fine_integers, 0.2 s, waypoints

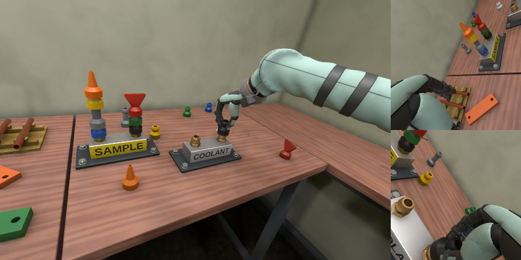R 718 -266 101, 9 -6 -99, 94 35 7, 15, tips 13 25 104, 18 51 106, 4 53 105. L 598 282 204, 0 0 -100, -91 42 0, 81, tips 13 10 103, 18 -89 104, 3 -90 105. Base. Camera 316 -29 305, 83 -32 -45, -29 -95 13
71785,-26575,10116,17346,24812,7,1472,1296,2466,10435,1820,5115,10551,352,5281,10530,59759,28175,20352,16882,-26476,-14,8060,1272,1032,10332,1782,-8904,10426,341,-8953,10524,0,0,0

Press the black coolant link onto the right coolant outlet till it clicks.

71826,-26544,9252,17349,24818,12,52,1407,3643,10109,1751,4347,10314,379,4788,10333,59764,28178,20351,16883,-26478,-17,8060,1272,1032,10332,1782,-8904,10426,341,-8953,10525,0,0,0
